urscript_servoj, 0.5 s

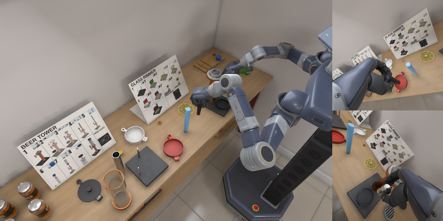R joints 27 76 -75 105 53 -82 44, 481 -12 252, -1 -1 -100, 88 47 -1, 24, tips 15 26 124, 24 65 126, 6 66 126, -10 40 58, -21 40 53. L joints 90 98 -61 112 85 -84 38, 416 380 380, 0 0 -100, -97 -25 0, 15, tips 15 -30 125, 24 -60 124, 6 -61 125, -10 -43 56, -22 -42 51. Torso joints 606. Base. Camera 14 1026 1196, 46 -47 -76, -71 -70 0
servoj([0.4683, 1.3180, -1.3109, 1.8328, 0.9276, -1.4278, 0.7722]) # right
rq_move(191) # right
set_thumb([0.015, 0.026, 0.124]) # right
set_index([0.024, 0.065, 0.126]) # right
set_middle([0.006, 0.066, 0.126]) # right
set_ring([-0.010, 0.040, 0.058]) # right
set_little([-0.021, 0.040, 0.053]) # right
servoj([1.5785, 1.7026, -1.0710, 1.9493, 1.4855, -1.4681, 0.6627]) # left
rq_move(214) # left
set_thumb([0.015, -0.030, 0.125]) # left
set_index([0.024, -0.060, 0.124]) # left
set_middle([0.006, -0.061, 0.125]) # left
set_ring([-0.010, -0.043, 0.056]) # left
set_little([-0.022, -0.042, 0.051]) # left
set_torso([0.606])
set_base([0.000, 0.000, 0.0000])

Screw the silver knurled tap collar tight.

servoj([0.3169, 1.3494, -1.3332, 1.8205, 0.7639, -1.7077, 1.2712]) # right
rq_move(182) # right
set_thumb([0.015, 0.024, 0.124]) # right
set_index([0.024, 0.068, 0.126]) # right
set_middle([0.007, 0.068, 0.126]) # right
set_little([-0.021, 0.039, 0.053]) # right
servoj([1.5781, 1.7050, -1.0686, 1.9499, 1.4873, -1.4697, 0.6646]) # left
rq_move(253) # left
set_thumb([0.018, -0.056, 0.116]) # left
set_index([0.022, -0.047, 0.119]) # left
set_middle([0.005, -0.049, 0.120]) # left
set_little([-0.021, -0.042, 0.051]) # left
